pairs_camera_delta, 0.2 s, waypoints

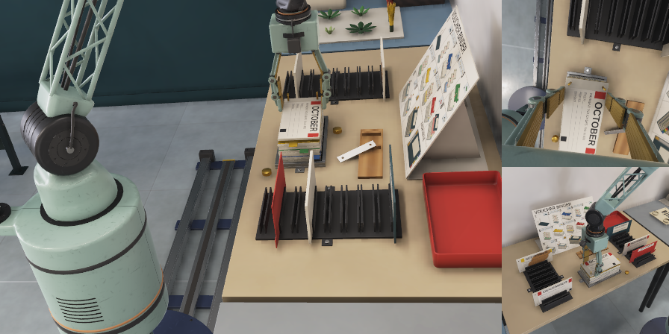R 138 -179 1750, 13 82 56, 98 -4 -17, 104. Camera 942, -13 -82 -56

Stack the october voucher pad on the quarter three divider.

position x=-2 y=-15 z=-10 grip=+12
